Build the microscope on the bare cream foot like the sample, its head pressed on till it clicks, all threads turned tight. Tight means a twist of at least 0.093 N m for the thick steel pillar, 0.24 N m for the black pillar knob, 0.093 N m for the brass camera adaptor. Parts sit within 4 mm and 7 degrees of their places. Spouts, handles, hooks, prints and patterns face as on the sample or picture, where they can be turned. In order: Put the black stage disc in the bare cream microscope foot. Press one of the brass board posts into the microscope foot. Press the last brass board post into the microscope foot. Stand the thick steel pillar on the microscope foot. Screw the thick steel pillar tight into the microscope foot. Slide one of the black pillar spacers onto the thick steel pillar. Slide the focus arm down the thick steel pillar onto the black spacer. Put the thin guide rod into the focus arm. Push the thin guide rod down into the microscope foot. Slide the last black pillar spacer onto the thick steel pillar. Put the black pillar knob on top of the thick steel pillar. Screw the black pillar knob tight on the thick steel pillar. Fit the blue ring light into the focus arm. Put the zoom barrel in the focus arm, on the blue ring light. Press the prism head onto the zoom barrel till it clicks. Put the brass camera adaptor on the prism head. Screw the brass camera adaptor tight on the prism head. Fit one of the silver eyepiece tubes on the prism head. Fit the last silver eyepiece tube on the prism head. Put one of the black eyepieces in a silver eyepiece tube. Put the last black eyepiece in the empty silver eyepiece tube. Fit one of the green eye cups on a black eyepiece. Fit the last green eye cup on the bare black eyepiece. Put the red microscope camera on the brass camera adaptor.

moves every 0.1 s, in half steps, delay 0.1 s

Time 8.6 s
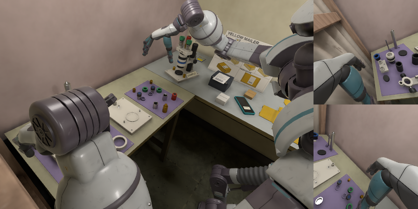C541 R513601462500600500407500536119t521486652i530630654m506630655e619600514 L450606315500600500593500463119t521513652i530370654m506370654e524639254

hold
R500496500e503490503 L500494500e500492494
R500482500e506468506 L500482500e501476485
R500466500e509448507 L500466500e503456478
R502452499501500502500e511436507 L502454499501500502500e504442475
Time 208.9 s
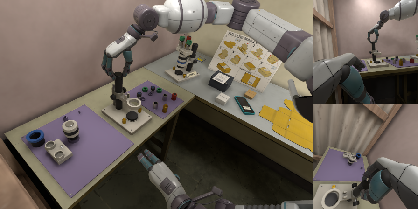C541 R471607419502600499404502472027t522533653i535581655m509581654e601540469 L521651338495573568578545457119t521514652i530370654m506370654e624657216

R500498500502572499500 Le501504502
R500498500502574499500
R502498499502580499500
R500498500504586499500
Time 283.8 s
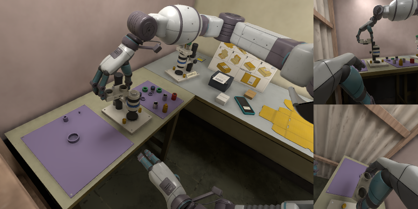C541 R476605392500600500425499434088t521503654i534611655m509612655e592557467 L521651339495573568578545457119t521514652i530370654m506370654e624658216

R564484562499466498500
R556496552499476498500
R544508542499486498500
R526518525501494497500
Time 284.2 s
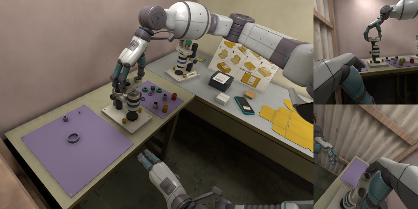C541 R489604403499600499438499421088t521503654i534611655m509612655e605558470 L521651339495573568578545457119t521514652i530370654m506370654e624658216

R510520509
R501514502
R500506500499500498500
hold
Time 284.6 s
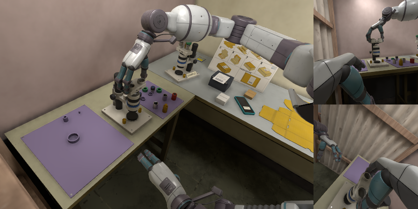C541 R490607404500600499439500421088t522503654i534611655m509612655e606559471 L521651339495573568578545457119t521514652i530370654m506370654e624658216

R500498500
hold
hold
R501504497
R503510497
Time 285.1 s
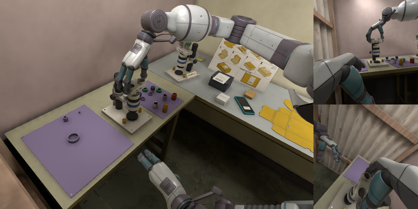C541 R490608404501600499439500421088t522503654i534611655m509612655e606559471 L521651339494573568578545457119t521514652i530370654m506370654e624658216

R502512499501502502500
R500510500
R500508500
R500506500
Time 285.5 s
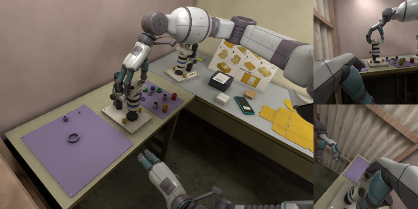C541 R490610404500600499438499421088t522503654i534611655m509612655e606560471 L521651339494573568578545457119t521514652i530370654m506370654e624658216

R500502500
hold
hold
R500504500
R500510500e500498500
